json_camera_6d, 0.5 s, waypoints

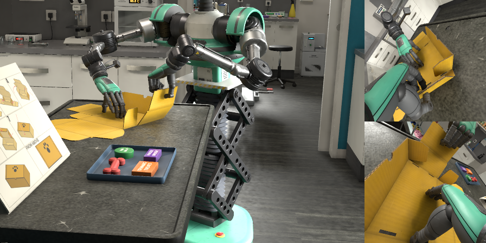R -259 -35 2028, 0 98 22, 69 16 -71, 96, tips 15 -12 123, 21 106 124, 4 105 125, -13 107 122, -28 104 102. L -72 -79 1901, -5 98 19, 81 15 -57, 0, tips 17 -30 106, 21 -45 102, 6 -43 70, -10 -40 63, -21 -39 56. Base. Camera 484, 2 -97 -25
{"right": {"position": [-0.259, -0.035, 2.028], "rotation": [0.724, -0.150, 0.673, 0.689, 0.157, -0.707], "gripper": 0.096, "thumb": [0.015, -0.012, 0.123], "index": [0.021, 0.106, 0.124], "middle": [0.004, 0.105, 0.125], "ring": [-0.013, 0.107, 0.122], "little": [-0.028, 0.104, 0.102]}, "left": {"position": [-0.072, -0.079, 1.901], "rotation": [0.587, -0.121, 0.801, 0.808, 0.151, -0.569], "gripper": 0.000, "thumb": [0.017, -0.030, 0.106], "index": [0.021, -0.045, 0.102], "middle": [0.006, -0.043, 0.070], "ring": [-0.010, -0.040, 0.063], "little": [-0.021, -0.039, 0.056]}, "base": [0.000, 0.000, 0.000]}

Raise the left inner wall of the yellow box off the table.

{"right": {"position": [-0.261, -0.023, 2.034], "rotation": [0.721, -0.161, 0.674, 0.693, 0.177, -0.699], "gripper": 0.085, "thumb": [0.014, -0.008, 0.123], "index": [0.021, 0.106, 0.124], "middle": [0.004, 0.093, 0.127], "ring": [-0.013, 0.107, 0.122], "little": [-0.028, 0.104, 0.102]}, "left": {"position": [-0.121, -0.111, 1.928], "rotation": [0.587, -0.122, 0.800, 0.808, 0.150, -0.570], "gripper": 0.000, "thumb": [0.017, -0.037, 0.105], "index": [0.021, -0.041, 0.101], "middle": [0.006, -0.043, 0.069], "ring": [-0.010, -0.040, 0.061], "little": [-0.021, -0.039, 0.054]}, "base": [0.000, 0.000, 0.001]}
